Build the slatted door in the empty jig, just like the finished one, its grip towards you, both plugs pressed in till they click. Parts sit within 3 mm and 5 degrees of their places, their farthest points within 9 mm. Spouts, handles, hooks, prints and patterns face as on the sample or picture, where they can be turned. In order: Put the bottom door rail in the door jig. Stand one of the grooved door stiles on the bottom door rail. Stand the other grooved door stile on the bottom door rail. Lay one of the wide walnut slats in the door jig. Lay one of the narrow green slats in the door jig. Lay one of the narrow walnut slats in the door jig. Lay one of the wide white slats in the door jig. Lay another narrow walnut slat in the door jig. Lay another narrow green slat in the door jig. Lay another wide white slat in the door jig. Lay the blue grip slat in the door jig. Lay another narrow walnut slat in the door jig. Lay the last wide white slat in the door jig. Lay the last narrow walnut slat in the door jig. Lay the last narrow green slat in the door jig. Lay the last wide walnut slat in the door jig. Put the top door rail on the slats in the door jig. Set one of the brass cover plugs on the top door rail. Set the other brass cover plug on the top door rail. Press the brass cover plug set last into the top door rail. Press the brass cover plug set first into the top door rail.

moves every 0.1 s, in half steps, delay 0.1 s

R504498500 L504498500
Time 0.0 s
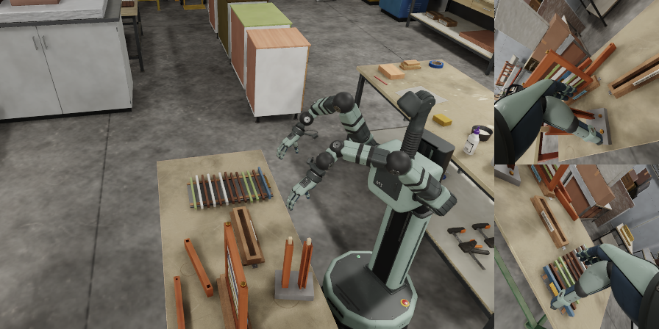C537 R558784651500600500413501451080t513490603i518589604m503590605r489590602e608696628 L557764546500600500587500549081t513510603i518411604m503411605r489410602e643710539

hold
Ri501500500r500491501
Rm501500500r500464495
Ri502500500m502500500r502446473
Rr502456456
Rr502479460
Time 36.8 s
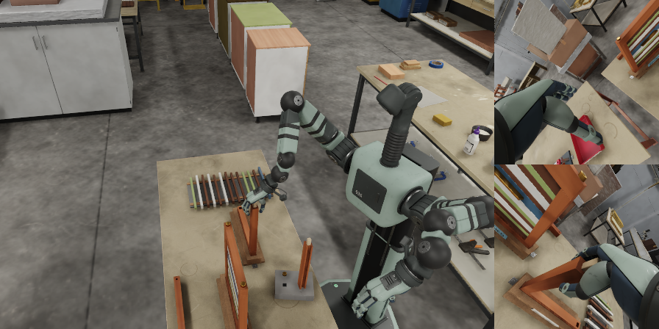C537 R514778543499600501402500480041t512512604i520565605m506566605r491534551e547676589 L581707391500600500598500522081t513510603i518411604m503411605r489410602e657673438

hold
hold
R502476502t500500501
R502450502
R504426501
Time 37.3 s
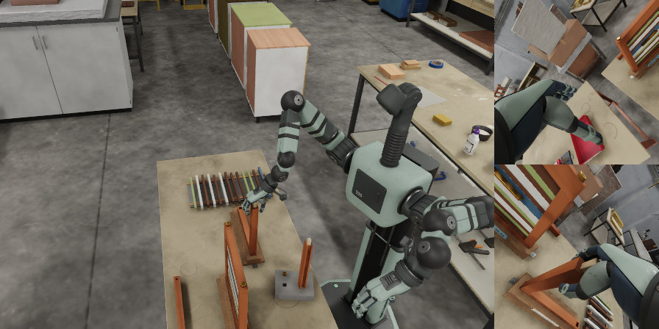C537 R514778543500600501402500480042t513511604i520566605m506567605r491534555e549675590 L581707391500600500598500522081t513510603i518411604m503411605r489410602e657673438

R506416499e544470533
R504436485500502498500e529476503
R504472467502506498500e509482457
R512504448504508500500
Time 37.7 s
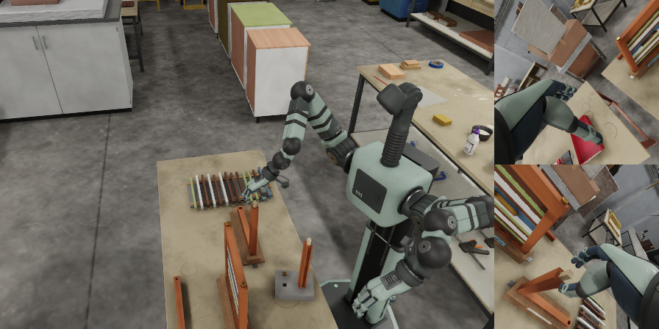C537 R514761542500600500402500481042t513512605i520566605m506567605r491534555e557668595 L582706392500600500598500522081t513510603i518411604m503411605r489410602e657673438

R524526437504508500500
R546524432502508500500
R564514434498506500500
R576506432498506500500
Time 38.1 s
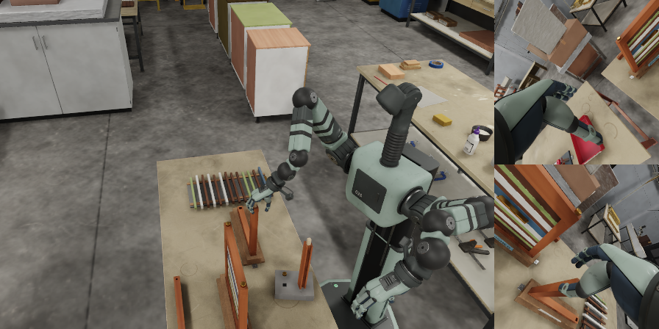C537 R519764528500600503401501487042t513512605i520566605m506567605r491534555e558666575 L581707391500600500598500522081t513510603i518411604m503411605r489410602e657673437

R582504429500506500500
R584498433
R589490439498498498500
R590478448498492498500
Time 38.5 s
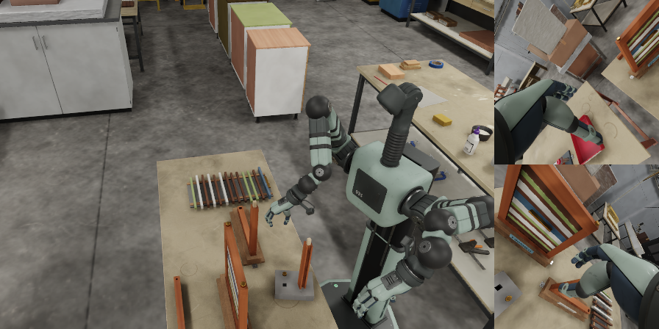C537 R535765515499600503400500491042t513512605i520566605m506567605r491534555e568664556 L582706392500600500598500522081t513510603i518411604m503411605r489410602e657673438

R594472458500488498500e552488479
R589478467500486500500e536494483
R577492474500488500500e513504478
R547514486500492498500e497514472
